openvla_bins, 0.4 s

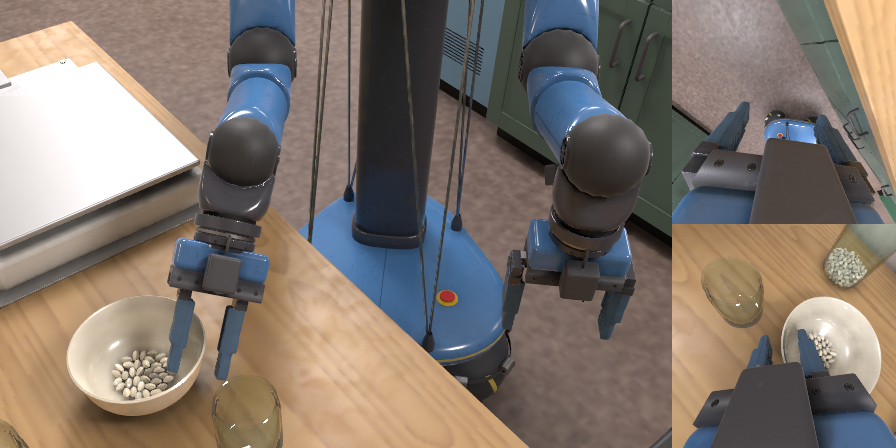R -142 143 814, -20 98 -5, -94 -21 -25, 39. L 242 103 861, -1 74 67, -99 -9 9, 94. Camera 1557, 1 -74 -67

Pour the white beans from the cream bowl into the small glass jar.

128 129 128 128 128 128 0 128 128 128 128 128 128 255
